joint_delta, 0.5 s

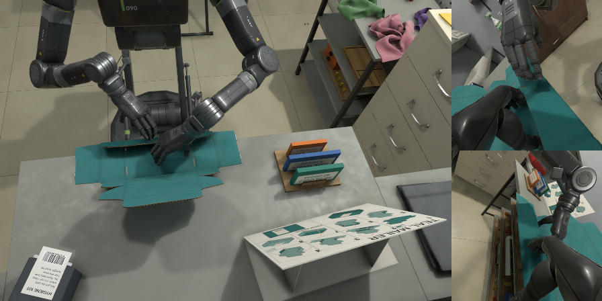R joints 29 24 -37 127 32 -87 -6, 399 -60 839, 20 -9 -98, 55 84 3, 96, tips 15 -12 123, 21 106 124, 4 106 125, -13 107 122, -28 104 102. L joints 59 27 -58 86 80 -69 -47, 504 43 818, 12 -1 -99, 0 100 -1, 71, tips 15 -4 125, 21 -89 126, 4 -90 125, -12 -91 122, -28 -93 108. Torso joints 255. Base. Camera 1074 31 1800, -49 16 -86, 16 98 9

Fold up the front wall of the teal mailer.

R503498499491504496500500t500500500i500500500m500500500r498502500l500501499 L489500498491502509487497t501496500i501498500m500500500r500500500l500499500 B500500500
